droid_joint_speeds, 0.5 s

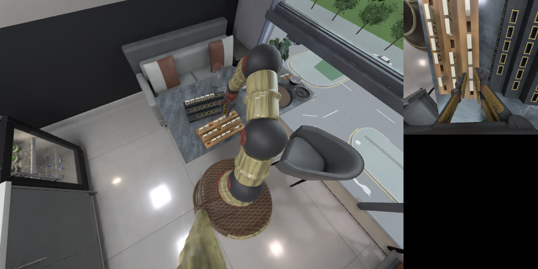R joints 21 26 38 86 0 30 57, 558 -206 125, 0 0 -100, 98 20 0, 19. Torso joints 255. Base. Camera 37 169 1017, 41 -14 -90, -31 -95 0

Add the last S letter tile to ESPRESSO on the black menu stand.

[0.00, 0.14, 0.04, -0.08, 0.00, -0.09, -0.02, 0.93, 0.000, 0.000, 0.000, 0.000]
